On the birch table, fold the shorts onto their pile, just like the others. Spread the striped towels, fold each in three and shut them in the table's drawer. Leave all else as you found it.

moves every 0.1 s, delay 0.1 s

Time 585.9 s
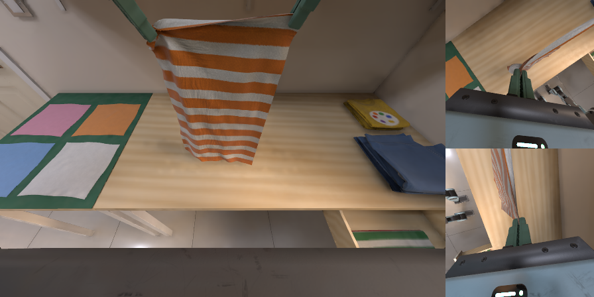C551 R532517333479592533499466594002e603505285 L469520333525587542572512432003e393505279 E500552

L500500500498489499500
L499500501499491499500
hold
R500500500
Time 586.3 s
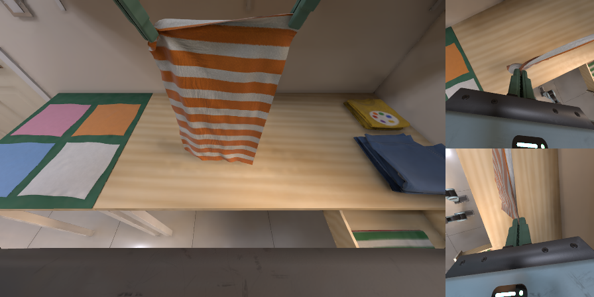C551 R532517333479592533499466594002e603505285 L469520333521588543581508442003e394504280 E500552

hold
R501500501
hold
hold
R501500500
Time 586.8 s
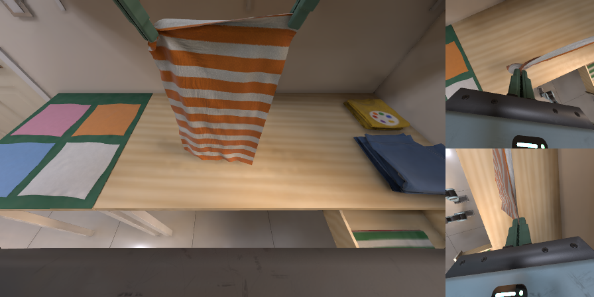C551 R532517333479592533499466594002e603505285 L469520333521588543581508443003e394504280 E500552

hold
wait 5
B499497500
B496492500
L500499500500499501500 B492485500
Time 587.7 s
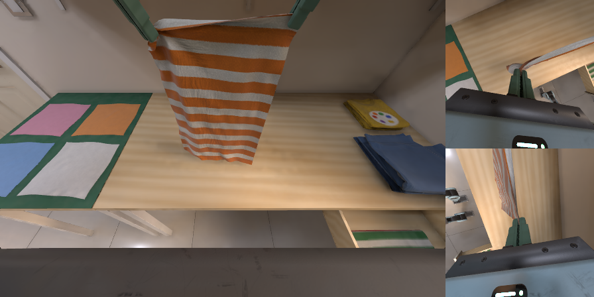C552 R532517333479592533499466594002e603505285 L469520333522588543581508442003e395504279 E500552

B489479500
B486474500
B484470500
B482468501
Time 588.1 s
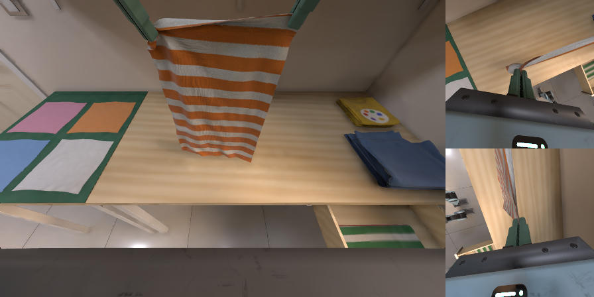C551 R532517333479592533499466594002e601505286 L469520333521588543581508443003e393504280 E500552

B482467501
B482467500
B483468500
B484471500
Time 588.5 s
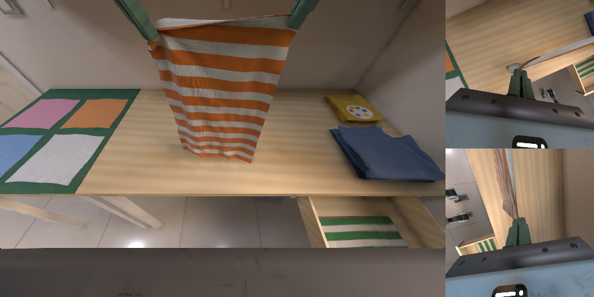C551 R532517333479592533499466594002e601505286 L469520333521588543581509443003e393504281 E500552

B486475500
B489480500
B492486500
B496493500
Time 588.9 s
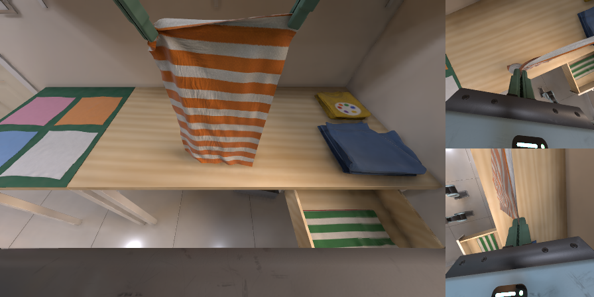C551 R532517333479592533499466594002e602505286 L469520333521588543581509443003e394504280 E500552

L497501501
hold
hold
hold
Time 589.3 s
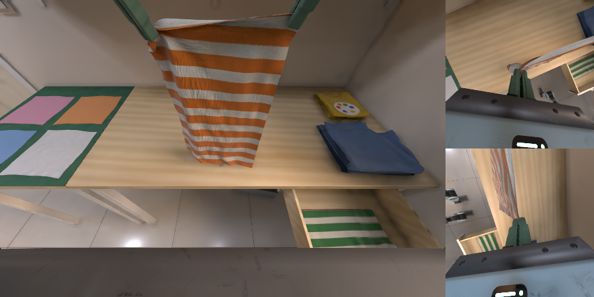C551 R532517333479592533499466594002e603505285 L469520333521588543581508443003e395504279 E500552

hold
R500500500500500500500 L500500500500500500500
hold
hold
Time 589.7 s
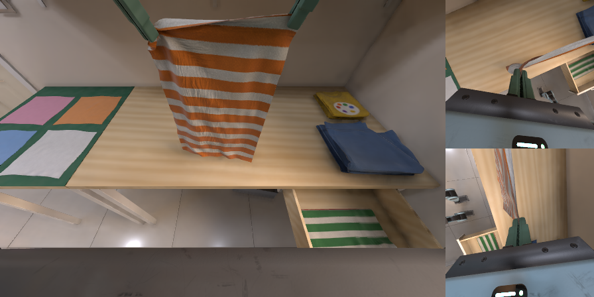C551 R531517333479592533499466594002e603505285 L469520332522588543581508442003e394504280 E500552

hold
hold
hold
hold
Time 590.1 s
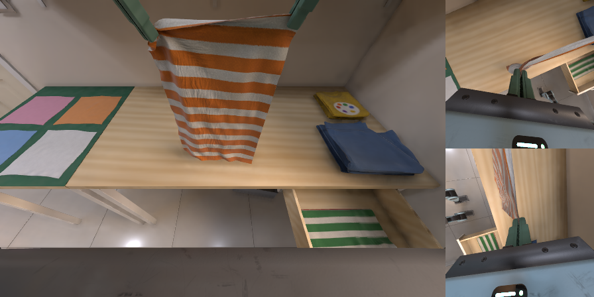C551 R531517333479592533499466594002e603505285 L469520333521588543581508442003e394504280 E500552

hold
hold
hold
hold
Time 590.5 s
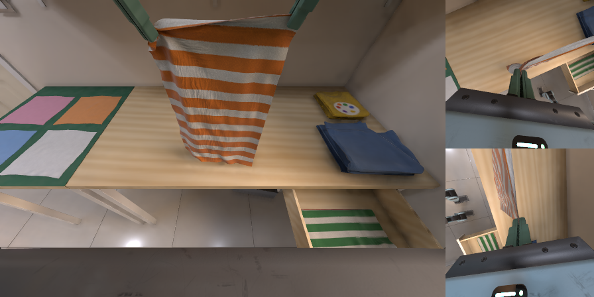C551 R531517333479592533499466594002e603505285 L469520333521588543581508442003e394504280 E500552

hold
hold
hold
hold
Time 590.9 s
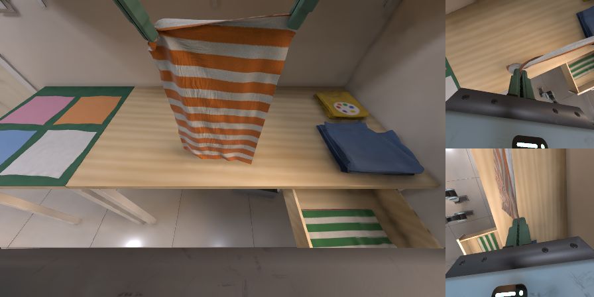C551 R531517333479592533499466594002e603505285 L469520333521588543581508442003e394504280 E500552

hold
hold
hold
hold
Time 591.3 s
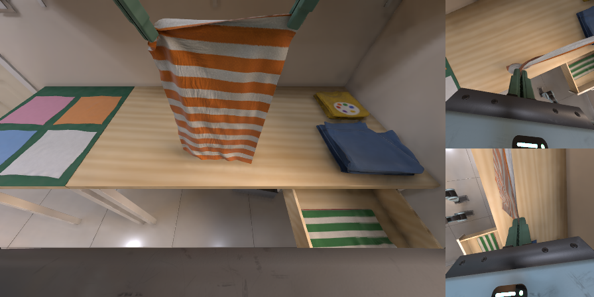C551 R531517333479592533499466594002e603505285 L469520333521588543581508442003e394504280 E500552

hold
hold
hold
hold
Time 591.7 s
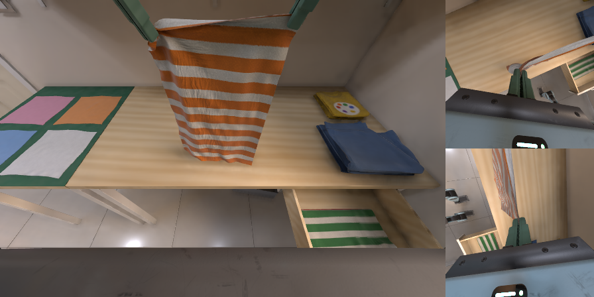C551 R531517333479592533499466594002e603505285 L469520333521588543581508442003e394504280 E500552

hold
hold
hold
hold
hold
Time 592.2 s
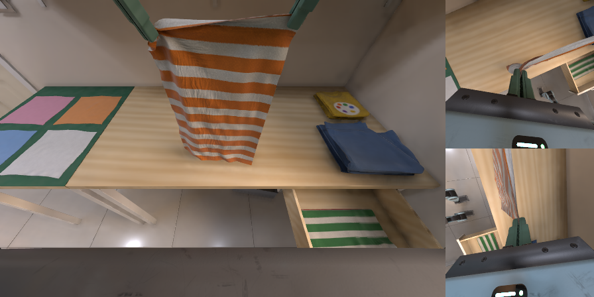C551 R531517333479592533499466594002e603505285 L469520333521588543581508442003e394504280 E500552

hold
hold
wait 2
R501500494 L500500495497500500500
R502500488 L501501490493500500500
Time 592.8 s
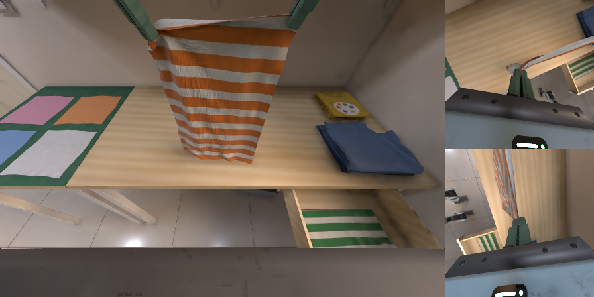C551 R531517333479592533499466594002e603505285 L469520333521588543581508442003e394504280 E500552

R502501483499500500500 L502503484489500500500
R502502479 L502504480486500501500
R501503477498500500500 L501506478484499501500
R501504477 L501507477484499500500
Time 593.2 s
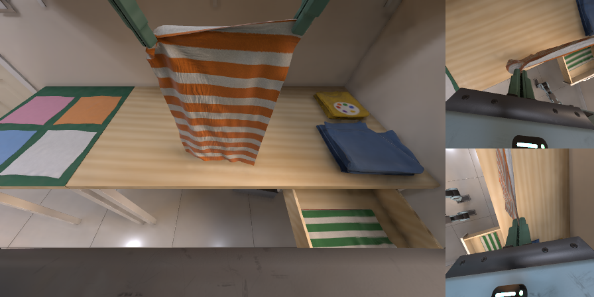C551 R532518327479592532499467594002e606505284 L470521326521593529581500441003e396504281 E500552

R501505477498500500500 L500508477486500500500
R501506476497500500500 L500509477488500500500
R501511474496500500500e508500494 L500514475492500500500e492503496
R501517474494500499500 L500518473
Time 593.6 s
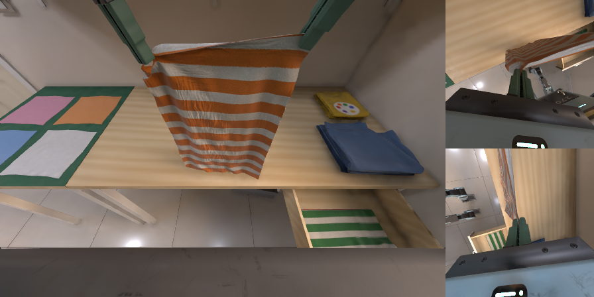C551 R532521315478593529499470596002e610506281 L471525315522597507581486443003e395505281 E500552

R501522474493500500500 L499522473
R500526476493500500500 L499526476
R501529483493500500500 L499529482
R501529489494500500500 L499529488
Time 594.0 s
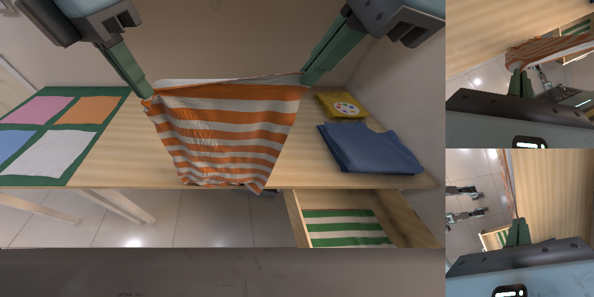C551 R532531304479596520500479598002e613510281 L471536304521597507581486443003e390509279 E500552

R500530493496500500500e508512500 L499530493
R501531495497500499500 L500531495
R501532495497500499500 L500532495
R500533496497500500500 L499534496e494511499
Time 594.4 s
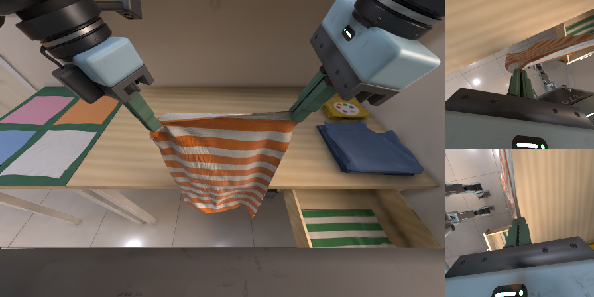C551 R532542302479597515500484599002e615514281 L471547301521597506581486443003e387514279 E500552

R501534497497500500500 L499534497
R501535497497500500500 L499535497
R500534498497500500500 L499534498
R500534499e504515501 L499534499
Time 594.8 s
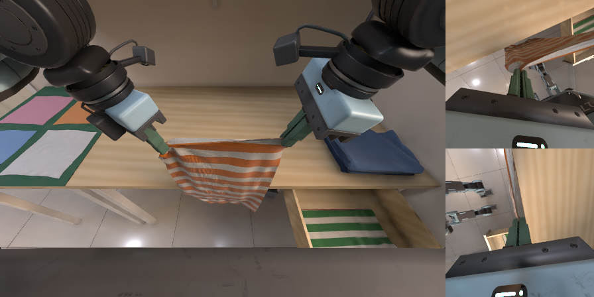C551 R532557300479597511500489599002e617522282 L471562299521597506581486443003e385520280 E500552

R501533501498500500500e505513500 L500533500
R501533503 L500532501
R501533506 L499532504
R500533509 L499533508
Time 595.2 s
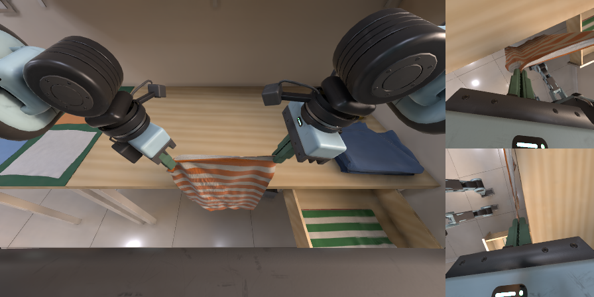C551 R532572300479597508500491600002e619529283 L471576300521598506581486443003e384527281 E500552

R500533512 L499532510
R500532514 L500531511e503513504
R500530516 L500529513e504510504
R500528517 L500526515
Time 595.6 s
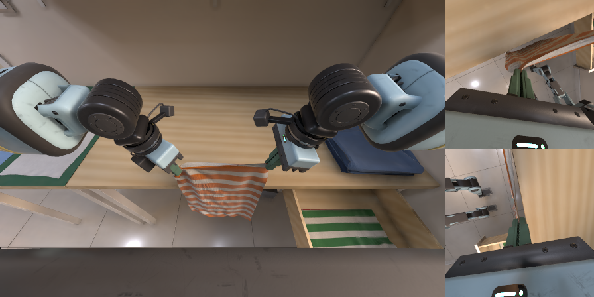C551 R532586305479597508500492600002e619537284 L471590303521598506581486443003e384534283 E500552

R500526518 L500523515
R500523519501500500500 L500521516
R500520521 L500518518
R500519523501500500500 L500516520
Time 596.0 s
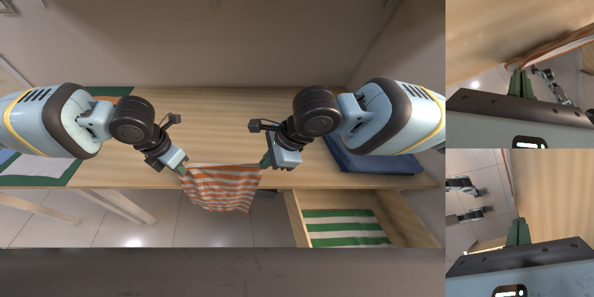C551 R532598313479597509500491600002e617543286 L471601310521598506581486443003e386539284 E500552

R500518526502500500500e494506505 L500516522
R500517528e494505505 L500515524
R500515530502500500500e491506506 L500513526
R500514531e489507507 L500511529
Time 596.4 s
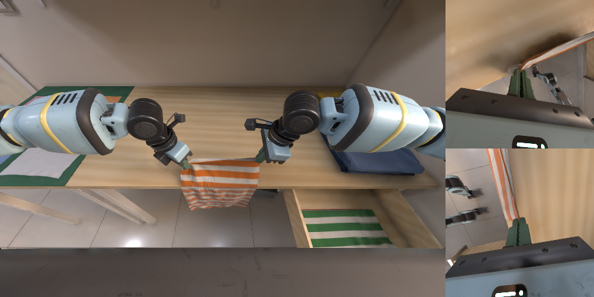C551 R532605324479597511500489599002e614546288 L470608320521598506581486443003e389543287 E500552

R500513533501500500500e488506508 L500510531
R499511534502500501500 L500508531
R500507529 L500505527
R500504522 L500503520e509500505
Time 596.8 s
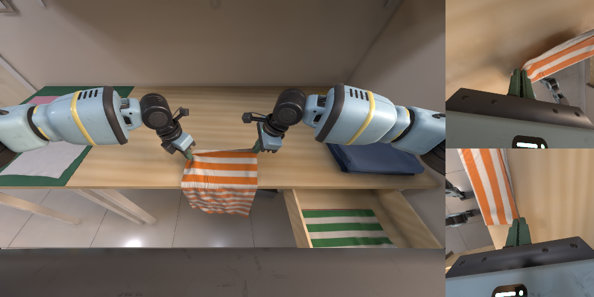C551 R532611338479597512499487599002e609549291 L470612333521598506581486443003e395545290 E500552

R500502512 L500501510
L500500503
hold
hold
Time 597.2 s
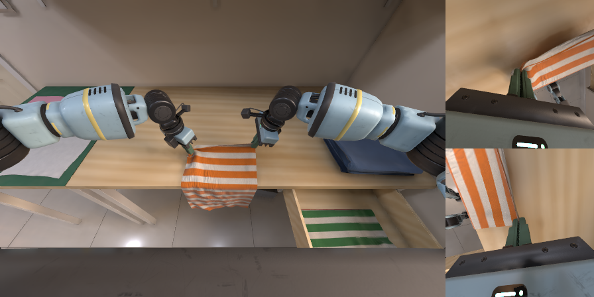C551 R532613344479597513499486599002e606550293 L470613339521598506581486443003e397546292 E500552

hold
hold
hold
hold
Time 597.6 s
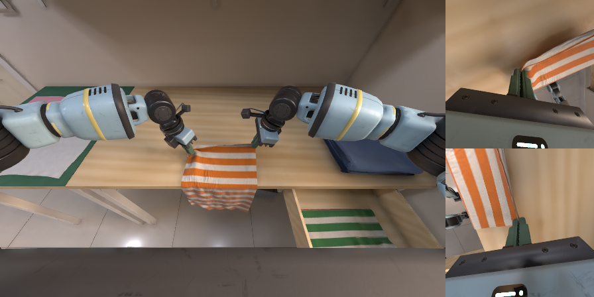C551 R532613344479597513499486599002e606550293 L470613339521598506581486443003e397546292 E500552

B502501500
B510501500
B523501500
B537502500
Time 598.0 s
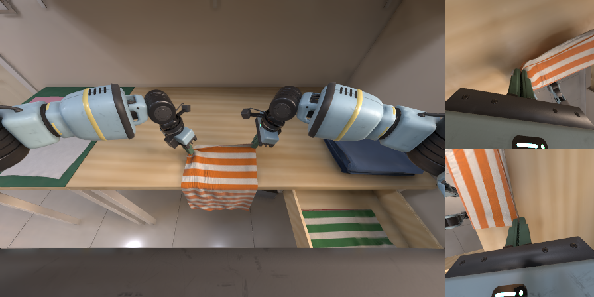C551 R532612345479597514499486599002e606550294 L470613339521598507581486443003e397546293 E500552

B548503501
B555503501
B558503500
B558504500
